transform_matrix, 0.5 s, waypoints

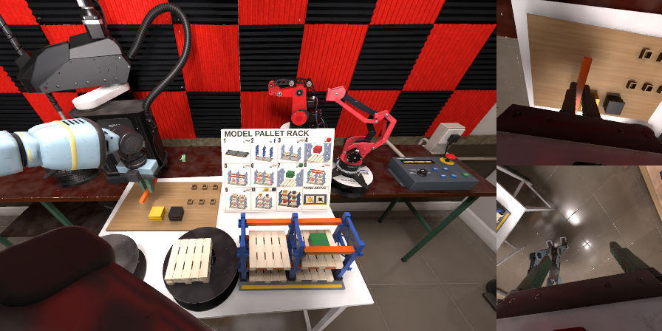R 338 -409 313, 0 -1 -100, 0 -100 1, 110. L 446 576 87, 1 3 -100, 39 -92 -3, 12. Base. Head 27 40. Camera 176 38 601, 68 35 -64, 45 -89 0
right matrix: 1.000 0.000 0.001 0.338 0.000 -1.000 -0.006 -0.409 0.001 0.006 -1.000 0.313; gripper: 0.110
left matrix: 0.921 0.389 0.009 0.446 0.388 -0.921 0.035 0.576 0.022 -0.029 -0.999 0.087; gripper: 0.012
base: 0.000 0.000 0.000
head: 0.470 0.699

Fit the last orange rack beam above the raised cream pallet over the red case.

left matrix: 0.986 -0.141 0.084 0.412 -0.150 -0.982 0.112 0.396 0.067 -0.123 -0.990 0.163; gripper: 0.008
base: 0.000 0.000 0.001
